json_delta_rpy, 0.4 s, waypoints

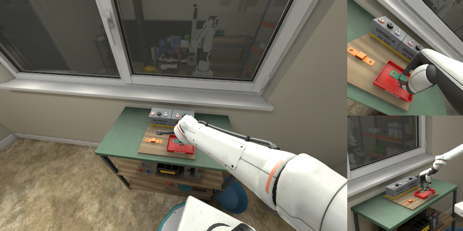R 398 311 72, 0 0 -100, 96 29 0, 7, tips 22 47 177, 23 87 178, 9 64 89, -14 61 80, -31 60 72. Camera 16 192 644, 66 30 -69, 41 -91 0

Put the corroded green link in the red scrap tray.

{"arm": {"position": {"x": 0.0, "y": 0.0, "z": -2.0}, "grip": 0.00, "thumb": {"thumb_x": 1.3, "thumb_y": 17.8, "thumb_z": -5.2}, "index": {"index_x": 2.4, "index_y": -16.1, "index_z": -5.0}, "middle": {"middle_x": -0.1, "middle_y": -1.8, "middle_z": 1.5}, "ring": {"ring_x": -0.2, "ring_y": 0.4, "ring_z": -0.3}, "little": {"little_x": 0.7, "little_y": -0.4, "little_z": 0.3}}}
